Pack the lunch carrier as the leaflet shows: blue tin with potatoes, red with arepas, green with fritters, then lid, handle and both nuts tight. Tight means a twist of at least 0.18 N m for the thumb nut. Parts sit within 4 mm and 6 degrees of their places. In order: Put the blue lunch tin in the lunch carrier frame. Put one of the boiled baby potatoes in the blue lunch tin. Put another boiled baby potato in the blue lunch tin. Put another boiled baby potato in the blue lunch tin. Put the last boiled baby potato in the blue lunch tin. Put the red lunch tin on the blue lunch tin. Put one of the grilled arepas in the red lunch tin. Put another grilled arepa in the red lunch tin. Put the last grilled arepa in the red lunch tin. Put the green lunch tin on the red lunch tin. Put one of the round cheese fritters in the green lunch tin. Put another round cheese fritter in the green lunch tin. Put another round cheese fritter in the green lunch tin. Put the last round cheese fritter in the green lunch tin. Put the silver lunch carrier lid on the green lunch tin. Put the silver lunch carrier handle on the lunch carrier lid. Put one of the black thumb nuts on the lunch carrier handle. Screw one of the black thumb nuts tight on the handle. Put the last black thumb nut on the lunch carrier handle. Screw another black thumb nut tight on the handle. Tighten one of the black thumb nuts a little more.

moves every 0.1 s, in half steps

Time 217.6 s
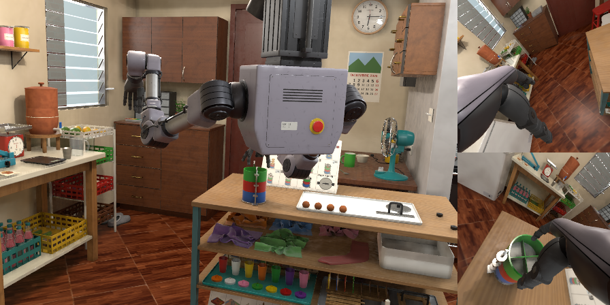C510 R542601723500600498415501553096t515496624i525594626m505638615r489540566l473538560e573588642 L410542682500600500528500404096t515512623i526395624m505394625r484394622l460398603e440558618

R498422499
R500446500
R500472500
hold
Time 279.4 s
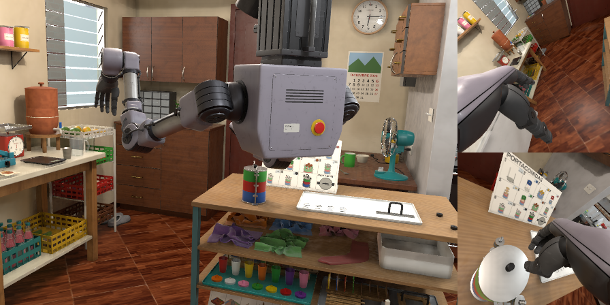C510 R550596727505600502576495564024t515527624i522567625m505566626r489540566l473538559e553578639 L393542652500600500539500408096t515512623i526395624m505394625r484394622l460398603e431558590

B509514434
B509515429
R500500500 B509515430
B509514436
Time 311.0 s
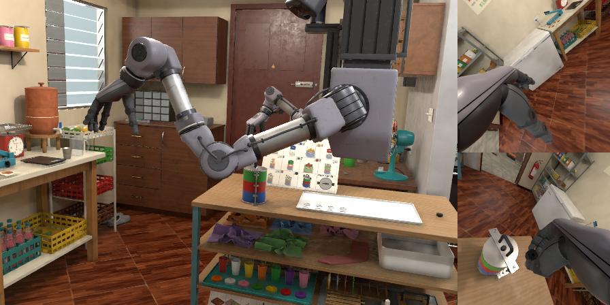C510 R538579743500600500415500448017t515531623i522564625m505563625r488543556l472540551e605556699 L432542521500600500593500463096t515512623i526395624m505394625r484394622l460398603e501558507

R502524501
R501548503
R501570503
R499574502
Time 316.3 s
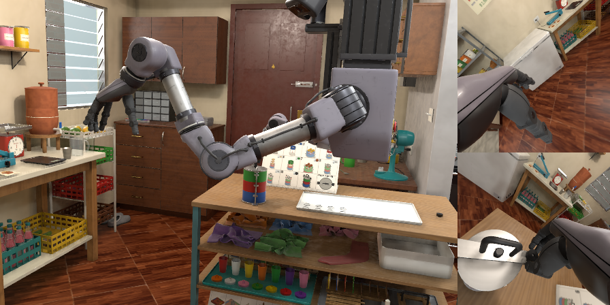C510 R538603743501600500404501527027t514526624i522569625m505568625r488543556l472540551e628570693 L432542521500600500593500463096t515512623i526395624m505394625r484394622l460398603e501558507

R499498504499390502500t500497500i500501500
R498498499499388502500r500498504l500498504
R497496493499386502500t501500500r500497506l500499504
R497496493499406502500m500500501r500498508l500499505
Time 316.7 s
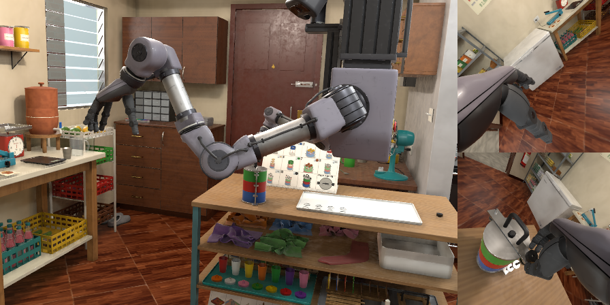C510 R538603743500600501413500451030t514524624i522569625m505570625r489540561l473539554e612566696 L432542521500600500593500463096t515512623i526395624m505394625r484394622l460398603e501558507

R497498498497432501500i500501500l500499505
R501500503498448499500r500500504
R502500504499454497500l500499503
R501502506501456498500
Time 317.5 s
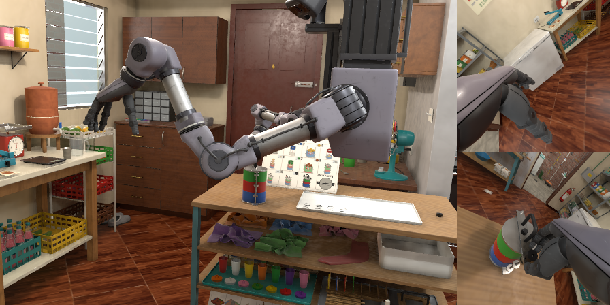C510 R539603744500600500446500416030t515524624i523570625m505570626r489540566l473537560e582548695 L432542521500600500593500463096t515512623i526395624m505394625r484394622l460398603e501558507

Rm500499500
Rt500503500i500497500m500496500
R500500500500502500500t500504500i499493500m500495500
R500500500500504500500i500496500m500494499
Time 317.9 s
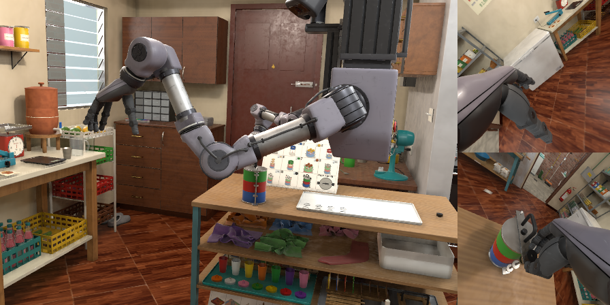C510 R538603744500600500445500416023t515527624i522566625m505565626r489540566l473537560e582548695 L432542521500600500593500463096t515512623i526395624m505394625r484394622l460398603e501558507

Rt500503500i500495500m500494500
R500500500500502500500t500503500i500495500m500499500
R501500498500508500500t501504499i500498499m500497498
R501500498500528500500t502517495i499493497m500492496r500501498l500500498
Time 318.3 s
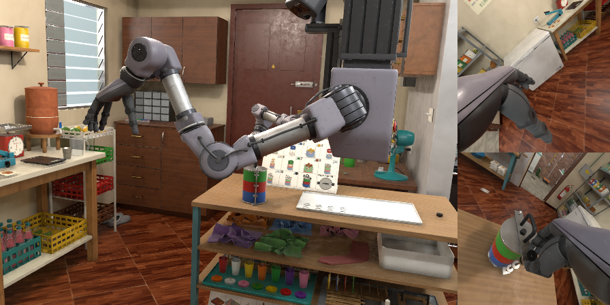C510 R538603744500600500441500419020t515528624i522564625m505564625r489540566l473537560e585552695 L432542521500600500593500463096t515512623i526395624m505394625r484394622l460398603e501558507

R501500498500548500500t503526490i499489495m500487494r500500497
R501498496500558500500t503529489i499487496m500485494r500500497l500500497
R499498494500566500500t504529489i499487496m500484493r500500497
R498500499499588502500i499486496m500483493r500500497l500500498
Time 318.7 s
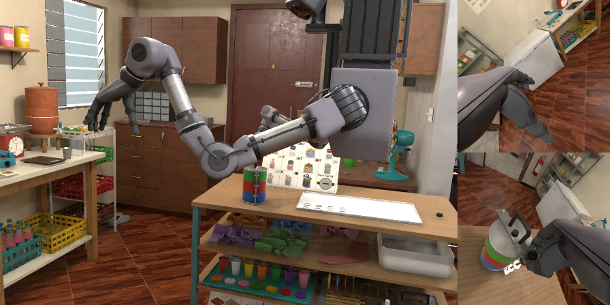C510 R538603743502600501412502453017t513530624i522562624m505563625r489540562l473537556e605564695 L432542521500600500593500463096t515512623i526395624m505394625r484394622l460398603e501558507

R497500501501606503500t505528489i499488496m500484493r500500497l500500498
R500500500501612503500t504526490i499489496m500486494r500500497l500500498
R500498500501612503500t503523492i499490497m500487495r500501497l500500498
R499498502501612503500t503521493i499491497m500488495l500501498
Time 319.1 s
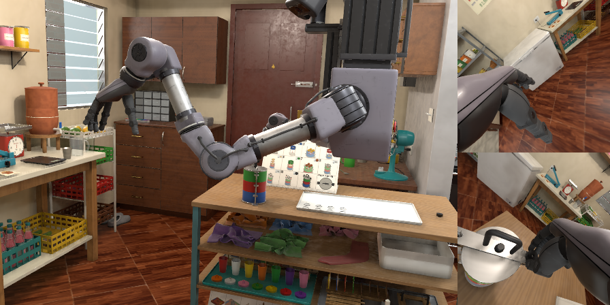C510 R538603743501600500405501530017t514531624i522563625m505564626r488541558l473538554e627568694 L432542521500600500593500463096t515512623i526395624m505394625r484394622l460398603e501558507

R499500502501612503500t503519494r500501498l500501498
R499500502502616501500t503518494i499491497r500501499l500501498
R499500502502608501500t503517494m500488495r500501499
R500500500502568501500i499492497m500489495r500501499l500501499
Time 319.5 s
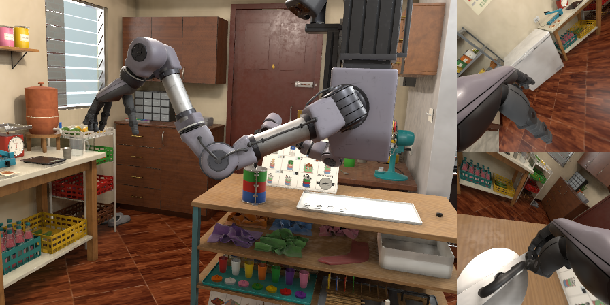C510 R538603743499600499451500587018t515530624i522563625m505564625r488542556l473539552e619581685 L432542521500600500593500463096t515512623i526395624m505394625r484394622l460398603e501558507

R500500500501526498500t502518494i499491497r500501499
Rt502519494m500488495l500501499
Rt502521493i499490497m500487495
Rt501515496i499493498m500491497
Rt500504499i500498499m500497499
R502500501500498500500t500499500i500501500m500501500l500500501
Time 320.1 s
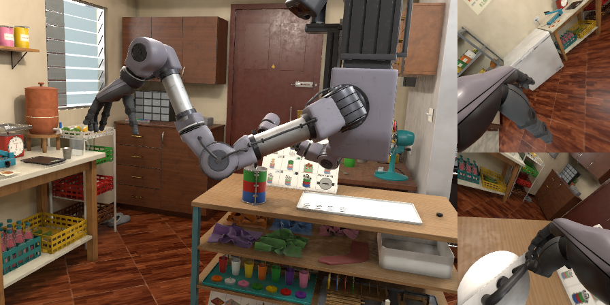C510 R538603744500600500456500590019t515530624i522563625m505564626r488543556l472540551e615584682 L432542521500600500593500463096t515512623i526395624m505394625r484394622l460398603e501558507

hold
R501500498500486500500i500501500m500501500
R501500498500446500500t500499500i500501500
R502500501500408500500t500497500i500503500m500503500
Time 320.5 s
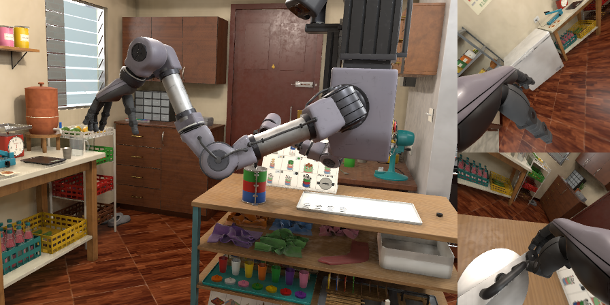C510 R538603743500600500441500581022t515528624i522565625m505566626r488543556l472540552e620581685 L432542521500600500593500463096t515512623i526395624m505394625r484394622l460398603e501558507

R502498501500390500500t500495500i500504500m500504499
R500496500499390502500t500497500
R501496503499392502500m500502500r500499502l500499501
R501496503499388502500r500499505l500499504
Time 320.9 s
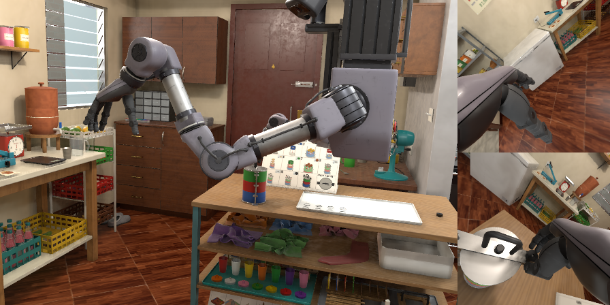C510 R538603744502600501401502516030t515524624i522569625m505570625r488543556l472540552e627568694 L432542521500600500593500463096t515512623i526395624m505394625r484394622l460398603e501558507

R498498499499386502500r500497506l501498505
R497496493499386502500r500498506l500499505
R496496492497410501500i500501500r500499505l500499504
R497498498497436501500r500500504
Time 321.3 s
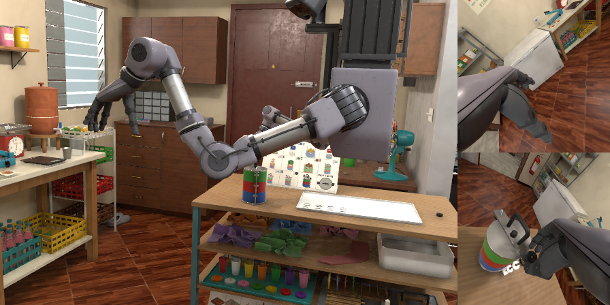C510 R538603743500600501417500444030t515524624i522569625m505570625r489540564l473538558e605564696 L432542521500600500593500463096t515512623i526395624m505394625r484394622l460398603e501558507

R501502503498450499500
R502502504501456498500
R499500504501456498500
R500500500499468497500
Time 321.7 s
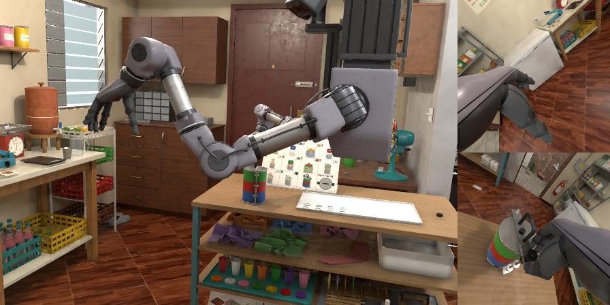C510 R539603744499600500440500420031t515524624i523570625m505570625r489540566l473537559e587553695 L432542521500600500593500463096t515512623i526395624m505394625r484394622l460398603e501558507

R498496496499484497500
hold
hold
hold
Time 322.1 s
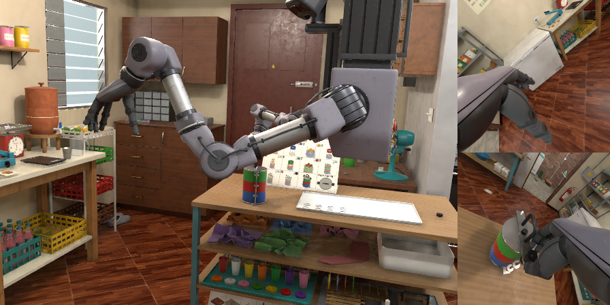C510 R538603744500600500446500416031t515524624i523570625m505570625r489540566l473537559e583549695 L432542521500600500593500463096t515512623i526395624m505394625r484394622l460398603e501558507

R500500500
Rt500502500i500498500m500497500
Rt500504500i500495500m500495500
R500500500500502500500i499495500m500495500
Rt500503500i500496500m500495500
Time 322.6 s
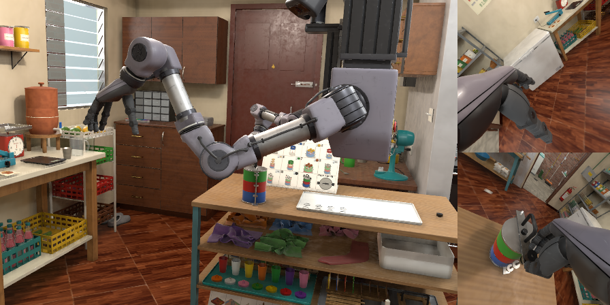C510 R538603744500600500445500416023t515527624i522566625m505566625r489540566l473537559e583549695 L432542521500600500593500463096t515512623i526395624m505394625r484394622l460398603e501558507

R500502500500504500500t500503500i500496500m500495500
R500500500t500503500i500501500m500500499
R501500498500510500500t500508498i500496499m500496498
R500500500500530500500t502520494i499490497m500490496r500500497l500500498
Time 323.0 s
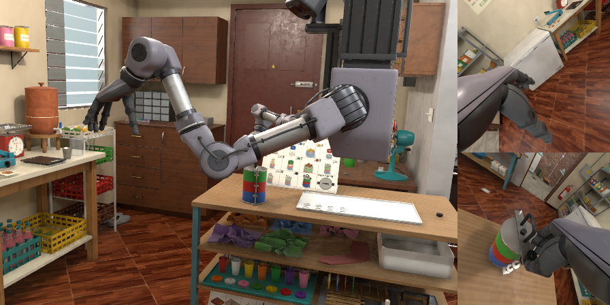C510 R538603744500600500442500419021t515529624i522565625m505564625r489540566l473537559e586552695 L432542521500600500593500463096t515512623i526395624m505394625r484394622l460398603e501558507

R501502496500550500500t503530488i499484495m500485494
R499500494499558502500t504528489r500500497l500500497
R499500494499568502500i499485495m500486494r500500497
R499500497499588502500t506527490i499487496m500487495l500500498
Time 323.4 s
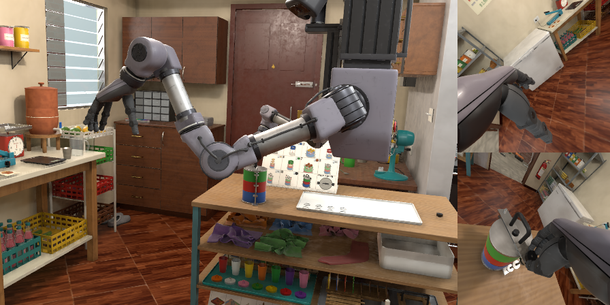C510 R538603743501600501414501448017t513530624i522563625m505562625r489540562l473537556e606564696 L432542521500600500593500463096t515512623i526395624m505394625r484394622l460398603e501558507

R501500498499604502500t506525491i499488496m500488495r500500497l500500498
R498500499501612503500t506523492i499489497m500489496r500501497l500500498
R498500499501612503500t505519494i499490497m500490496l500501498
R498500499501612503500t505518494m500491496r500501498l500501498
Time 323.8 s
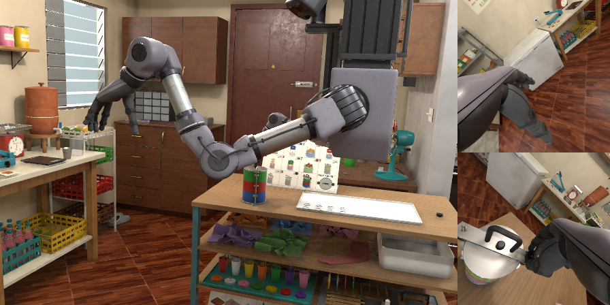C510 R538603744501600500403501522018t514530624i522564625m505562625r488541558l473538554e627568694 L432542521500600500593500463096t515512623i526395624m505394625r484394622l460398603e501558507

R498500499501614503500t504517495i499490497m500491497r500501498l500501498
R500502500502616501500t504516495i499491497m500492497
R498502499502606501500r500501499l500501499
R498500499500564500500t503517495i499490497r500501499
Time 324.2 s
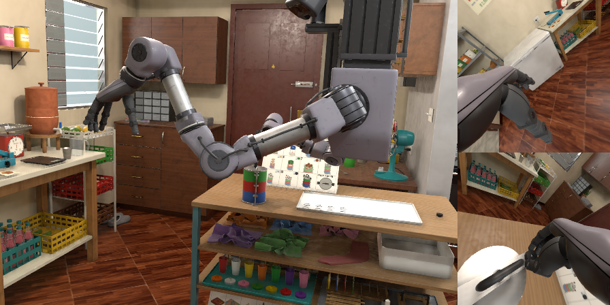C510 R538603744500600500447500585018t515530624i522564625m505562625r488542556l473539552e619582684 L432542521500600500593500463096t515512623i526395624m505394625r484394622l460398603e501558507

Rt503518494m500491496l500501499
R500500500501504498500
hold
Rt504519493i499489496
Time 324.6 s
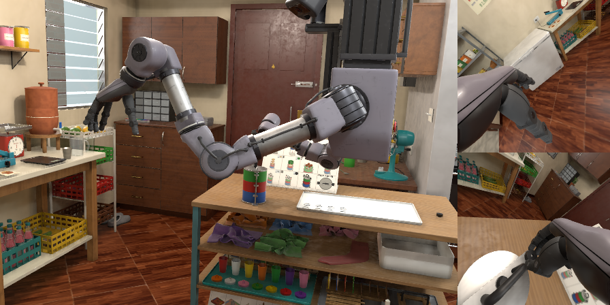C510 R538603744500600500456500590018t515530624i522564625m505562625r488543556l472540551e616584682 L432542521500600500593500463096t515512623i526395624m505394625r484394622l460398603e501558507

Rt502513497i499492498m500494498
R498500499500498500500t500503500i500498500m500498500
Rt500499500i500501500m500501500
R500502500500498500500
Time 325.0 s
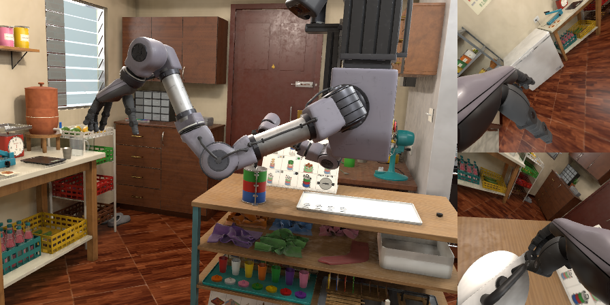C510 R538603744500600500455500589020t515529625i522565626m505563626r488543556l472540551e616583682 L432542521500600500593500463096t515512623i526395624m505394625r484394622l460398603e501558507

R501502498500484500500t500500499i500501500m500501500
R501500498500442500500t500499500i500501500m500501500
R500500500498404499500t500496500i500504500m500504500
R500498500498390499500t500495500i500505499m500506499r500499504l500499503
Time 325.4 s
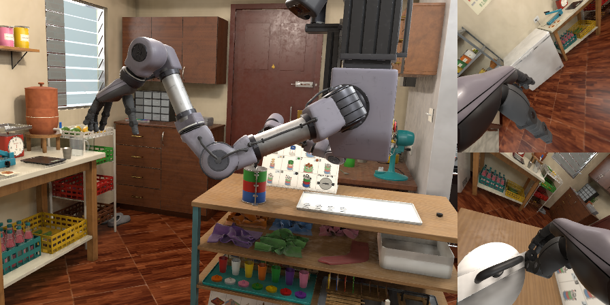C510 R538603744501600500426501567025t515527624i522567626m505566626r488543556l472540551e625577688 L432542521500600500593500463096t515512623i526395624m505394625r484394622l460398603e501558507

R500496500499388502500t500497500i500503500m500506499r500499505l501498505
R502498501499388502500m500502500r500499505l501498506
R501498503499388502500r500499505l500499505
R498496499499386502500i500499500r500499505l500500504
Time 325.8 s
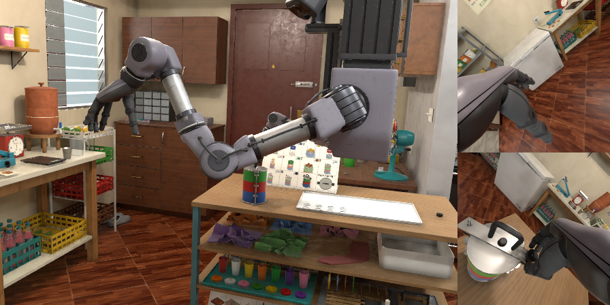C510 R538603744502600501400502494031t515524624i523571626m505570625r489541562l473537557e622567695 L432542521500600500593500464096t515512623i526395624m505394625r484394622l460398603e501558507

R497496493499388502500r500499504
R497496493497412501500
R498498499497436501500
R502500504498452499500
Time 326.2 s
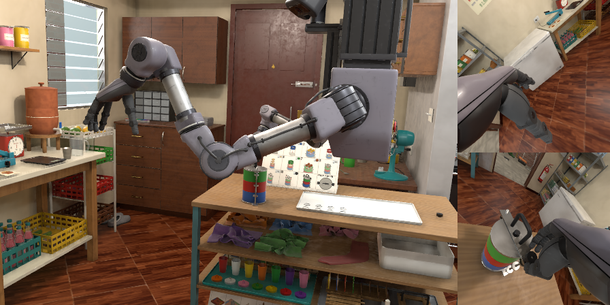C510 R538603743499600500423500436031t515524624i523570625m505570625r489540566l473538559e600562696 L432542521500600500593500463096t515512623i526395624m505394625r484394622l460398603e501558507

R501502506501456498500
R499502504501456498500
R500500500499468497500
hold
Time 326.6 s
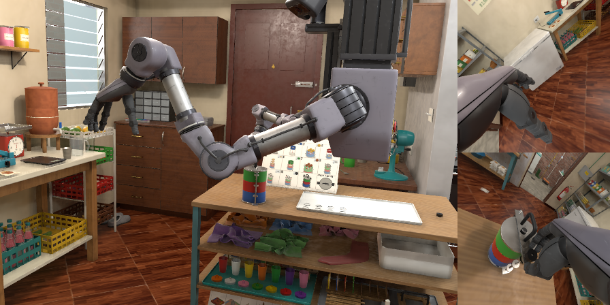C510 R538603744499600500445499417031t515524624i523570625m505570625r489540566l473538559e583549695 L432542521500600500593500463096t515512623i526395624m505394625r484394622l460398603e501558507

hold
hold
hold
hold
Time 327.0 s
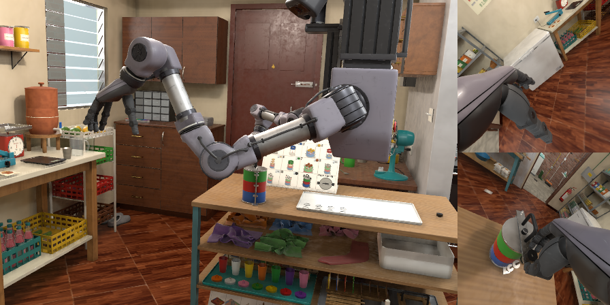C510 R538603744500600500446500416031t515524624i523570625m505570625r489540566l473538559e582547695 L432542521500600500593500463096t515512623i526395624m505394625r484394622l460398603e501558507

Rt500502500i500497500m500497500
R498500499500502500500t500504500i499495500m500495500
Ri499495500m500495500
R502500501500504500500t500504500i499494500m500495500
R500498500t500501500m500495500
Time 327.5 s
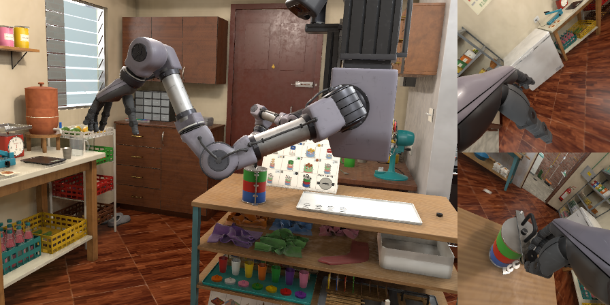C510 R538603744500600500444500417022t515527624i522565626m505565626r489540566l473538559e583549695 L432542521500600500593500463096t515512623i526395624m505394625r484394622l460398603e501558507

R501500498500508500500t501510498i500494498m500495498r500500499l500500499
R501500498500526500500t502520493i499490496m500491495r500500497l500500497
R501500498500546500500t503526490i499488495m500490494
R501498496500556500500t503526490i499488495m500489494r500500497l500500498
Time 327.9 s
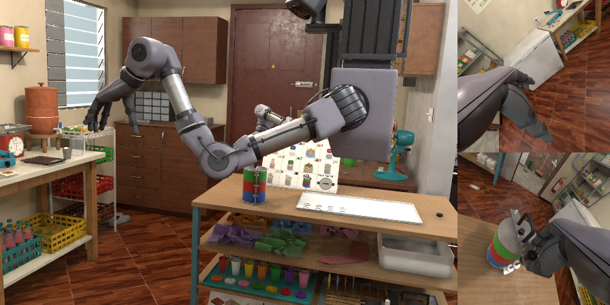C510 R538603744501600500430501428018t514530623i522562625m505563625r489540563l473538557e594559695 L432542521500600500593500463096t515512623i526395624m505394625r484394622l460398603e501558507

R498498496499564502500i499487496m500488495r500500497l500500498
R498498499501586503500t505527490i499486496m500486495l500500498
R498498499501604503500i499487496r500500497l500500498
R498498499501612503500t505526491l500501498
